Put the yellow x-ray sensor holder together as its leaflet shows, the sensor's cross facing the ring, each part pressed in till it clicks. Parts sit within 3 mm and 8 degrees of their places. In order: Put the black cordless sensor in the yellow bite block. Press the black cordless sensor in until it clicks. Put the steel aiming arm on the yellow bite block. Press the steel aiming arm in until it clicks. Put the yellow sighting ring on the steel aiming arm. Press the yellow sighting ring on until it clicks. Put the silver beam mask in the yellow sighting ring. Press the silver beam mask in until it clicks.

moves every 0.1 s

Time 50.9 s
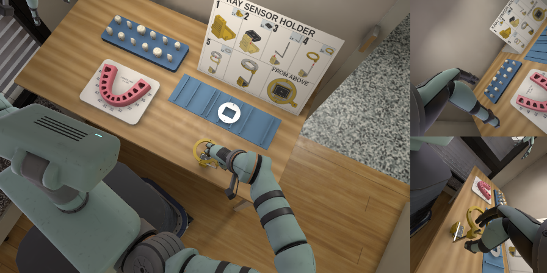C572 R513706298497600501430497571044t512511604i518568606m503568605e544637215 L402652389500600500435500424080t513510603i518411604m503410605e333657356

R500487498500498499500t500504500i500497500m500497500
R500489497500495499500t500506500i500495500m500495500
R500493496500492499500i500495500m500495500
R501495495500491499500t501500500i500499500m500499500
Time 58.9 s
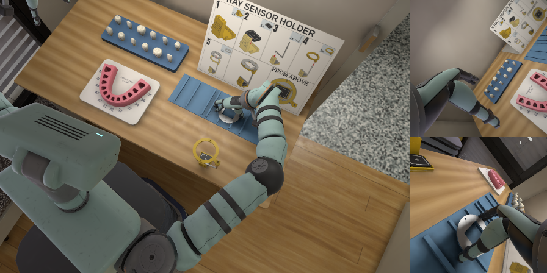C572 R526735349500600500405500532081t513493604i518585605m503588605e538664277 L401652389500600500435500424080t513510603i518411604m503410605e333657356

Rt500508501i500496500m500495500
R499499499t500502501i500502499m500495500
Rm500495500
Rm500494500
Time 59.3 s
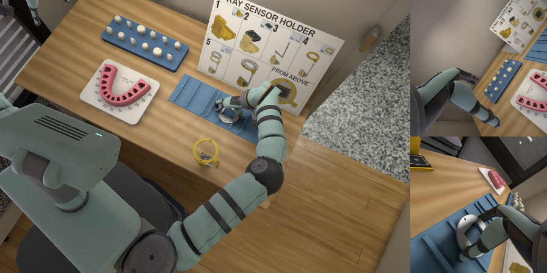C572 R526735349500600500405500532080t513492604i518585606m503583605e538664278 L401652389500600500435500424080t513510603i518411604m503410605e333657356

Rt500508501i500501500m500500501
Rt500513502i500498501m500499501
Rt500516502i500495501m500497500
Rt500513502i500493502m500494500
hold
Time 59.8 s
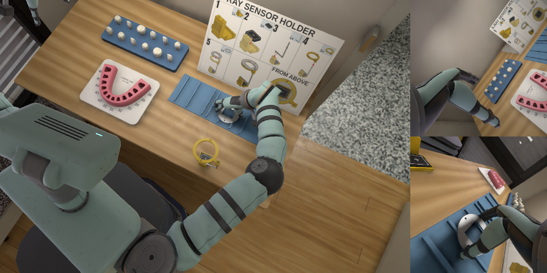C572 R526735349500600500405500532077t513495604i518586605m503585605e538664278 L401652389500600500435500424080t513510603i518411604m503410605e333657356

hold
R500488498
R500476498
R498465494
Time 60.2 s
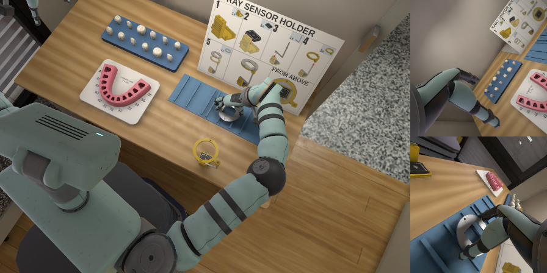C572 R526730349500600500405500532077t513495604i518585606m503584605e539661277 L402652389500600499435500424080t513510603i518411604m503410605e333657356

R495458489
R491456481500499501500e504469482
R488457474500498501500
R486460470
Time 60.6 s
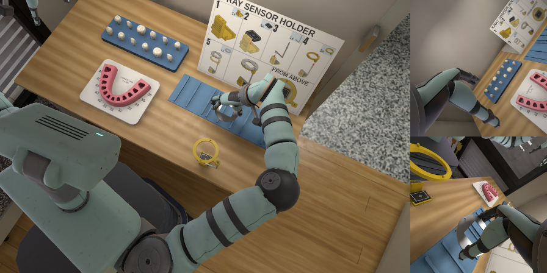C572 R522710340500600500405500530077t513495604i518585606m503584605e541647268 L401652389500600499435500424080t513510603i518411604m503410605e333657356

R484462467499498500500
R482467463
R480473459499498501500
R479481457499497501500
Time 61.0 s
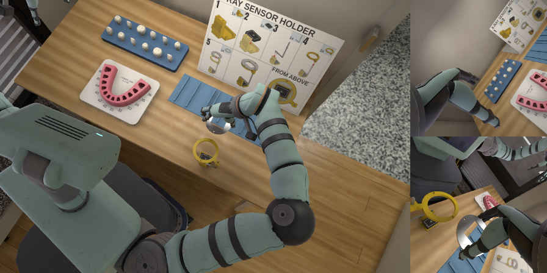C572 R513697324500600500404500528077t513495604i518585606m503584605e543636252 L401652389500600499435500424080t513510603i518411604m503410605e333657356

R479488456
R481495461499498501500
R485500467499498501500e501496478
R489501476
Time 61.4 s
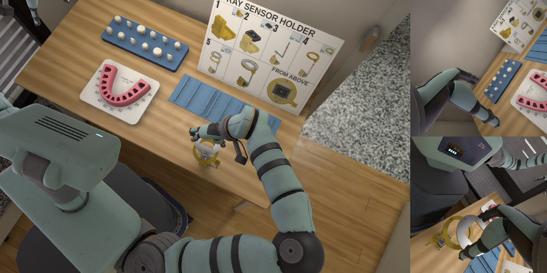C572 R506696309500600500403500525077t513495604i518585606m503584605e544633238 L402652389500600500435500424080t513510603i518411604m503410605e333657356

R492500485500499501500
R496500491
R499500496
hold
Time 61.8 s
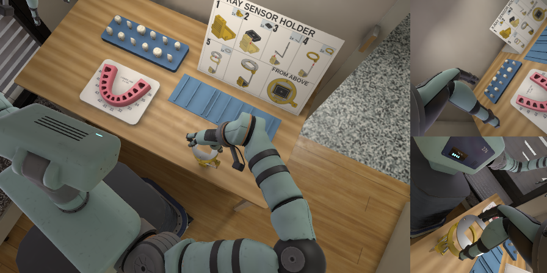C572 R504697306499600500403499525077t513495604i518585606m503584605e544633235 L402652389500600500435500424080t513510603i518411604m503410605e333657356

hold
R500508499498500501500
R501518499496500502500
R501518499496500501500
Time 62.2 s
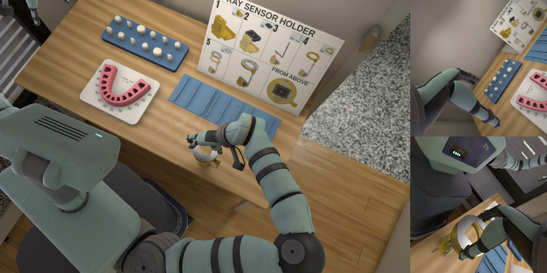C572 R504702306497600496403498525077t513495604i518585606m503584605e545634237 L401652389500600500435500424080t513510603i518411604m503410605e333657356

R500512499498500501500
R500508499
R500506498t499509501i499495501m501496500
Rt500503500i500498500m500499500
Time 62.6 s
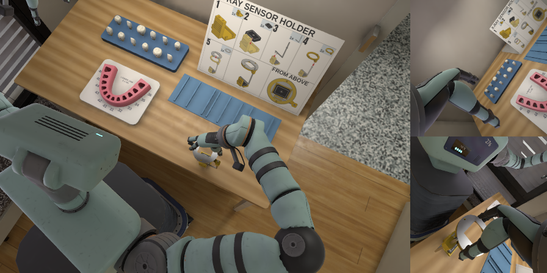C572 R504706306496600495403498525077t513495604i518585606m503584605e546636239 L402652389500600500435500424080t513510603i518411604m503410605e333657356

Rt500499500i500501500m500501500
R500499499i500502499m500502500
Rt500500501m500503500
Rt500499500m500503500
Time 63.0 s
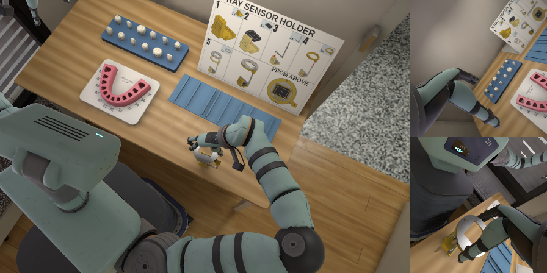C572 R504706306496600495403498525081t513491604i518585606m503586605e546637239 L401652389500600500435500424080t513510603i518411604m503410605e333657356

Rt500498500m500503500
Ri500503499
hold
R500496499i500504499
R500493500
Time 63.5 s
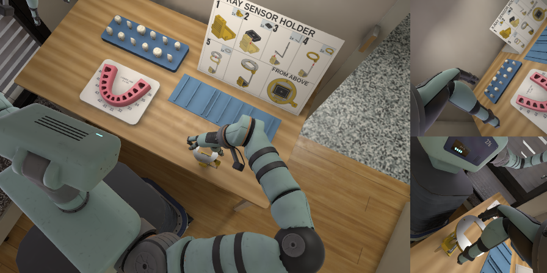C572 R504705306496600495403498525081t513490603i518586605m503589605e546636239 L402652389500600500435500424080t513510603i518411604m503410605e333657356

R500491500i500502499
R499492500m500501500
R499495499i500501500
Ri500502500
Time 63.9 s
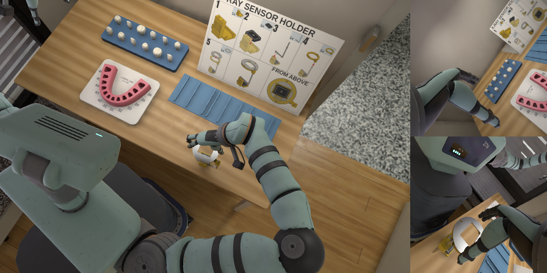C572 R504703306497600495403498525081t513490603i518588604m503589605e545635239 L401652389500600500435500424080t513510603i518411604m503410605e333657356

hold
Rt500507501i500494501m500497500
Rt500509501i500489501m500492500
Rt500508501i500490500m500488500
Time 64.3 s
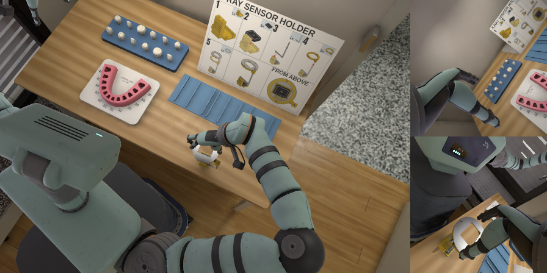C572 R504703306496600495403498525072t513497604i518579607m503584605e545635239 L402652389500600500435500424080t513510603i518411604m503410605e333657356

Rt500506500m500490500
Rt500505500i500500499m500495500
Ri500501500m500499500
R500499499t500508500i500496500m500498500
R500503499t500501500i500499500m500499500
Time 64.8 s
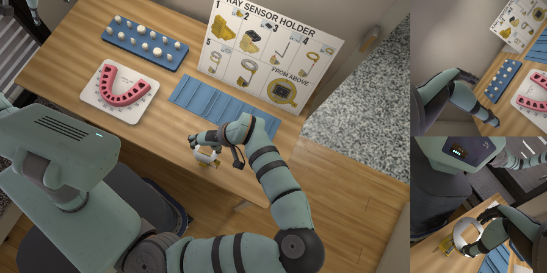C572 R504703306496600495403498525060t513504604i518576606m503577605e545635239 L402652389500600500435500424080t513510603i518411604m503410605e333657356

R500506499
R500508498
R500510498t500498500
R501510498
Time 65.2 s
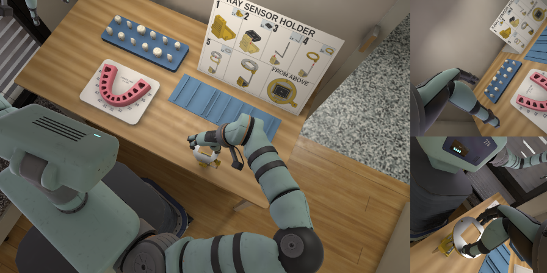C572 R504704306497600495403498525059t512504604i518575605m503574604e545636239 L401652389500600500435500424080t513510603i518411604m503410605e333657356

R502509498t501497500i500502500m501504501
R503504498t501496501i500503500m501506502
R502499498t501495501m501507502
R501496498t501493500m501508502
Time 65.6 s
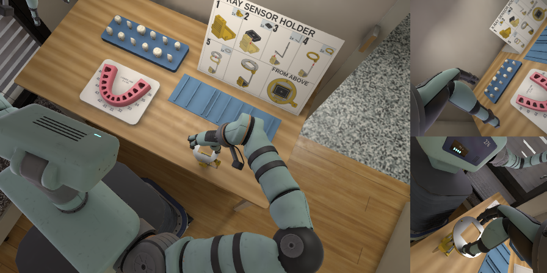C572 R504704306497600495403498525062t513503605i518578605m504576605e545636239 L401652389500600499435499424080t513510603i518411604m503410605e333657357

R500494498
R499494498t500497500m500502500
R499496498t500504500i500497500m499497499
Rt500502500i500501500m499501499
